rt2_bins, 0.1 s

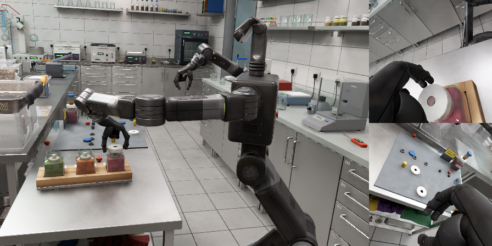R 400 -339 302, 0 0 -100, 97 25 0, 30, tips 15 25 125, 24 69 126, 6 69 125, -10 40 66, -21 39 60. L 499 244 133, 0 1 -100, 58 82 1, 72, tips 15 -3 124, 23 -90 126, 6 -91 125, -10 -40 64, -22 -39 58. Base. Camera -100 1357 585, 27 -93 -26, -96 -29 5

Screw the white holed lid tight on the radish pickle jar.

0 128 129 128 128 128 128 175 128 128 128 128 128 128 128 128 128 128 128 128 128 128 128 128 129 128 128 127 165 63 128 128 128 128 128 128 128 128 128 128 128 129 128 128 129 128 128 128
